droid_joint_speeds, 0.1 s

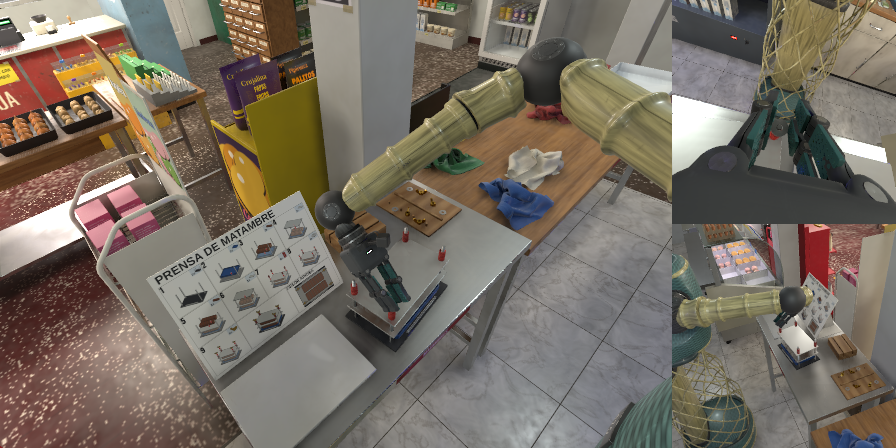R joints 100 26 57 96 140 88 52, 577 -53 1053, -76 -1 -65, -1 100 0, 23. Torso joints 826. Base. Camera 275 301 1722, 59 -43 -69, -65 -76 -8

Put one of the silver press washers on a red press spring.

[-0.03, -0.02, -0.01, -0.03, -0.01, -0.02, -0.01, 0.87, 0.000, 0.000, 0.000, 0.00]
